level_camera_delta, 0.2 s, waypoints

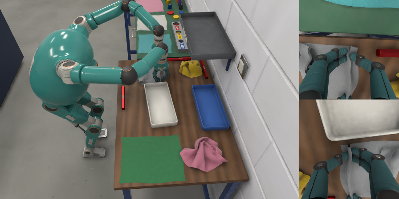R 62 1030 1119, 0 100 0, -100 0 -7, 5, tips 0 -11 142, 12 12 144, -12 12 144. L 50 1030 1315, 0 100 0, 100 0 5, 5, tips 0 10 142, 12 -12 144, -12 -12 144. Base. Camera 1045, -1 74 68, 100 1 0

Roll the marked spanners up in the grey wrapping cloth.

R497500500500500500495t500503500i500497500m500496500 L497500499500500500495t500498500i500502500m500502500
